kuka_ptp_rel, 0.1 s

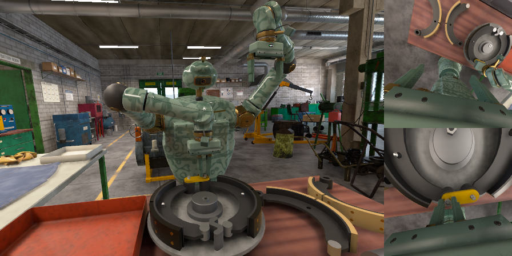R joints 128 20 -106 117 -99 88 -119, 417 -44 109, 0 0 -100, 7 -100 0, 18. L joints 170 34 -112 87 -93 143 -173, 408 194 437, 0 0 -100, 17 -98 0, 110. Torso joints 201. Base. Camera 1017 -167 358, -98 14 -14, 14 99 -4

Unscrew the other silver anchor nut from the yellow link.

R: PTP_REL {A1 0.19, A2 -0.03, A3 -0.21, A4 -0.05, A5 0.34, A6 -0.29, A7 -7.03}
R: GRIP(0.4)
